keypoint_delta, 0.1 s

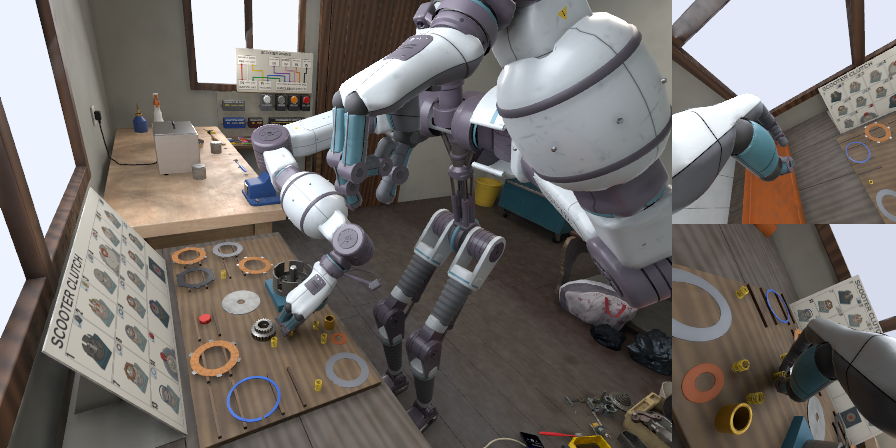R -62 610 673, -37 91 18, -59 -8 -80, 0, tips 21 43 152, 24 72 154, 9 53 84. L 50 140 381, 0 100 0, 85 0 53, 10, tips 21 -36 153, 23 -79 155, 9 -54 93. Base. Camera 647, 3 44 90, 100 -8 0

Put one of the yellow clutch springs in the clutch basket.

R500484500t501505499i501494498m500500496 L500500500504500502496500498t500499500i500500500m499500500 B500500500
